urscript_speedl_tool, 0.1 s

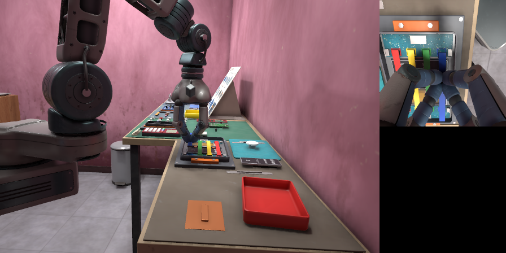R 7 182 706, 0 100 0, -68 0 74, 4, tips 0 -13 156, 11 0 156, 0 10 156, -13 0 156. Base. Camera 240, 1 21 98, 100 -3 0

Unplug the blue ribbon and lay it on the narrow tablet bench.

speedl(in_tool([0.122, -0.084, -0.048, 0.00, 0.00, 0.00]), a=5)
rq_move(255)
set_thumb([0.000, 0.000, 0.000])
set_index([0.000, 0.000, 0.000])
set_middle([0.000, 0.000, 0.000])
set_ring([0.000, 0.000, 0.000])
set_base([0.000, 0.000, 0.00])
